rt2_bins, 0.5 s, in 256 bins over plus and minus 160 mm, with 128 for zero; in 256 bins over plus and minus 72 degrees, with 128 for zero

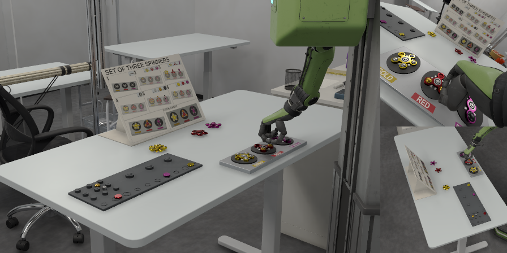R 36 -602 31, 7 12 -99, 84 -54 -1, 0, tips 17 37 107, 19 52 108, 7 44 74, -10 40 66. Camera 283 1114 668, 2 -95 -32, -100 -2 0

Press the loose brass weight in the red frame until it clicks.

0 129 127 122 125 128 124 253 128 131 128 128 128 128 128 128 128 128 128 128
